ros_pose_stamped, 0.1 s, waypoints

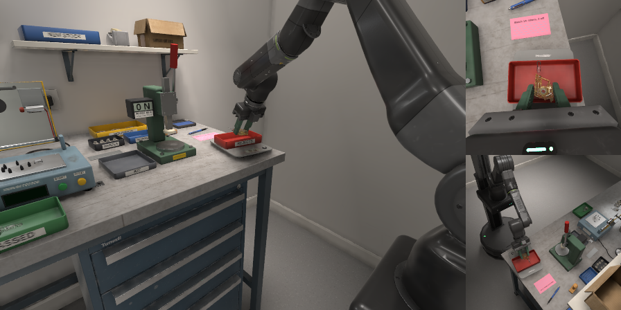R 743 -197 75, 47 -5 -88, -12 -99 0, 38. Camera 105 428 324, 69 -63 -37, -67 -74 2
pose: {position: {x: 0.7428, y: -0.1970, z: 0.0755}, orientation: {x: 0.968, y: -0.057, z: 0.243, w: 0.014}}
gripper: {position: 0.0379}

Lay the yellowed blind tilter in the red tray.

pose: {position: {x: 0.7433, y: -0.1967, z: 0.0541}, orientation: {x: 0.968, y: -0.057, z: 0.243, w: 0.013}}
gripper: {position: 0.0294}
